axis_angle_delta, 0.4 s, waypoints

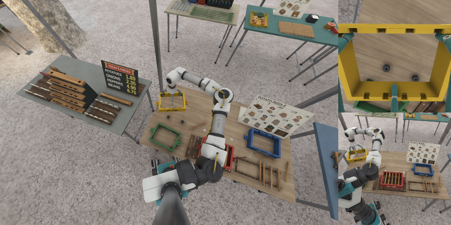R 640 -191 156, 1 0 -100, -68 -74 0, 175, tips 0 -100 197, 85 51 197, -76 43 201. Base. Camera 99 -24 1052, 42 -11 -90, -26 -97 0

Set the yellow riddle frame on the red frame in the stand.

position: -6.9 5.5 7.0; rotation: 0.03 0.06 1.00 7.3; thumb: 0.0 -1.9 -0.9; index: 2.4 -0.1 -1.0; middle: -4.6 2.9 -2.9
base: 0.0 0.0 0.0
